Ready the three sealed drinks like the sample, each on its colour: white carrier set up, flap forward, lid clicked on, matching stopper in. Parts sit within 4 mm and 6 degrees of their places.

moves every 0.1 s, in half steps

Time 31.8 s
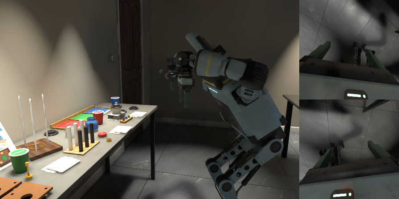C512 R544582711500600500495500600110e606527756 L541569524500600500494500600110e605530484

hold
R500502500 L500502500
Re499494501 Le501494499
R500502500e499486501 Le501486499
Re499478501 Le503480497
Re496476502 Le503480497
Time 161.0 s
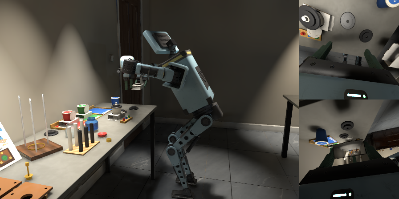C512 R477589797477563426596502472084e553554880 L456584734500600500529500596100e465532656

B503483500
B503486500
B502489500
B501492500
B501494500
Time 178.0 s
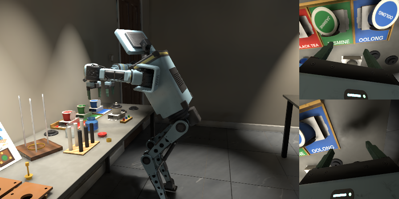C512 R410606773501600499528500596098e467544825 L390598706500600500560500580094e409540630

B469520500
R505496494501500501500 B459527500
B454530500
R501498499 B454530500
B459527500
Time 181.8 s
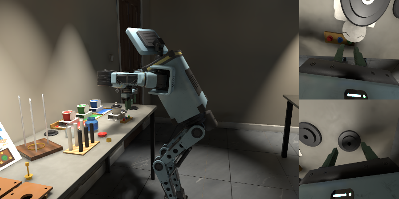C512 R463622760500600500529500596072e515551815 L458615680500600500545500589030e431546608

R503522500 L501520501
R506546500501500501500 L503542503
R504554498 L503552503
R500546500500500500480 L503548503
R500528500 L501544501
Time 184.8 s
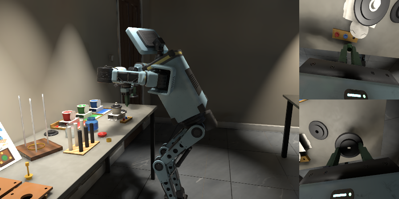C512 R464604760500600500528500596055e517543815 L457603673500600500536500593013e433540599

R500500500 L484494443500484500500
R500500500 L493502469499492499500
L497502492
hold
hold
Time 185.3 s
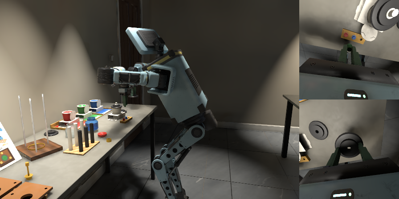C512 R464604760500600500528500596055e517543815 L455603665500600500529500596013e436540590

hold
B505504500
B513510500
B522518500
B529524500
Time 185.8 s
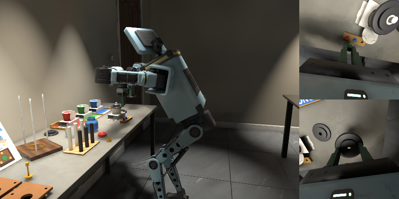C512 R458604758499600500528500596055e511543813 L449602663500600500529500596013e430540588

B535529501
B538532501
B540534500
B539533500
B536530500
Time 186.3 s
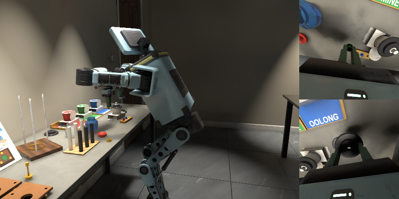C512 R433604747500600500528500596055e486543802 L424603652500600500529500596013e406540578

B531525501
B523519500
B515513500
B506505500
hold
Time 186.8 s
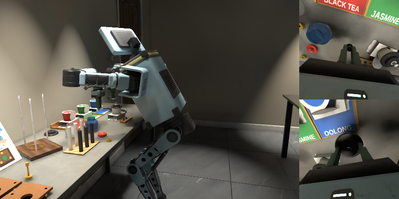C512 R419604741500600500528500596055e473543797 L411603646500600500529500596013e392540572

hold
hold
hold
hold
hold
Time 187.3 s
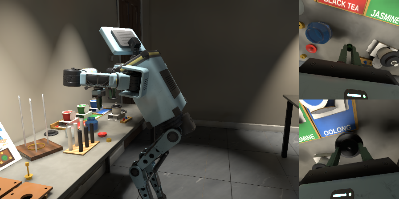C512 R420604741500600500528500596055e473543797 L411603647500600500529500596013e393540572

hold
R476496481 L465490501
R451490462 L426482501
R429486444 L398476503
R416486438 L383472502
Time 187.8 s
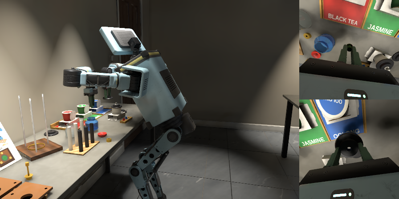C512 R409602732500600500528499596055e463542791 L395599647501600500529500596013e393540570

R411488434e413486433 L377470503e497488506
R410488430 L377474503e495488517
R410490430 L394480502500500503500e494492519
R411494431 L418488502
R410496433 L453494501
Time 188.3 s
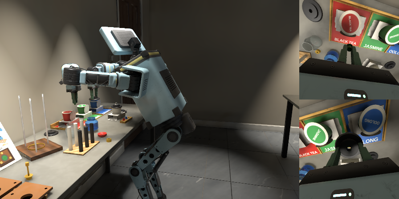C512 R385599714501600500528500596055e440541771 L368593648501600500528500596013e392538574

R410498433
R411502434
R414504437
R428504446e466506406
R445502459e477502421
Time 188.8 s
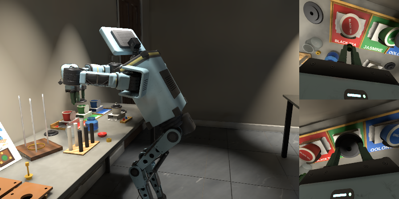C512 R363600697501600500528500596055e427543744 L367593648500600500529500596013e392538574

R469500480e489502455
R488500495e496502486
Re500502500
hold
hold
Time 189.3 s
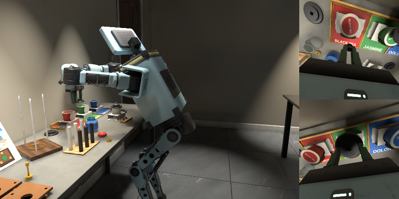C512 R360600696500600500528500596055e425543738 L367593648500600500529500596013e392538574

L500502500
hold
R510510498
R525528496
R534534495
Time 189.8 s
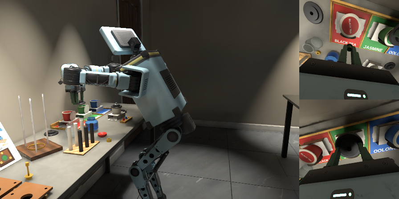C512 R364604695500600500528500596055e426545740 L367593648500600500529500596013e392538574

R531522495
R521510495
R510506495
R501508499
R499510501
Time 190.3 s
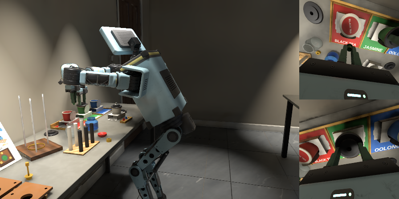C512 R368607694500600500528500596055e427546744 L367593648500600500529500596013e392538574

R499514501
R500520500
R501524499
R500528500
R500534500
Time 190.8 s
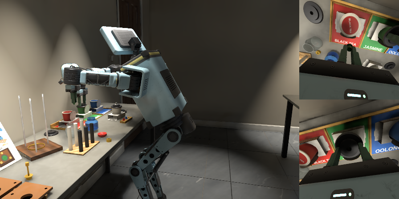C512 R367609694499600500528500596055e426548744 L368593648500600500529500596013e392538574

hold
hold
R500518500
R500504500e501494501
R500500500
R500500500500500500510
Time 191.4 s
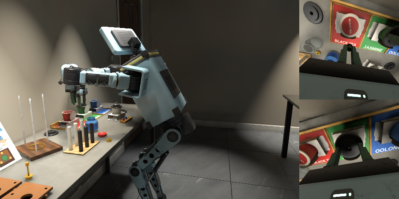C512 R367609694500600500528500596056e426547744 L367593648500600500529500596013e392538574

R500500500500500500509
hold
R500500500
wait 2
R501494501
R506472503
